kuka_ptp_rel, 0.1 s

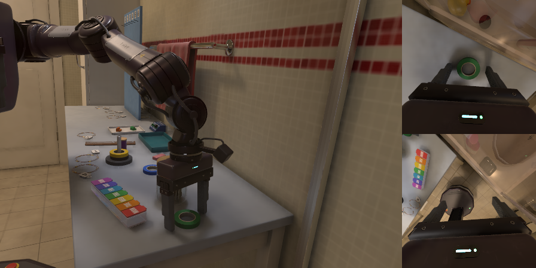R joints -18 144 38 116 -67 47 154, 418 -218 244, 0 0 -100, 0 -100 0, 110. L joints 97 -9 -128 36 -63 33 115, 656 17 15, 9 -5 -99, -46 -89 0, 81. Torso joints 591. Base. Camera 791 -436 316, -24 93 -26, 96 27 8

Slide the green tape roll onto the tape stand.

L: PTP_REL {A1 -0.01, A2 -0.10, A3 -0.11, A4 -0.17, A5 -0.05, A6 0.15, A7 -0.05}
L: GRIP(45.5)
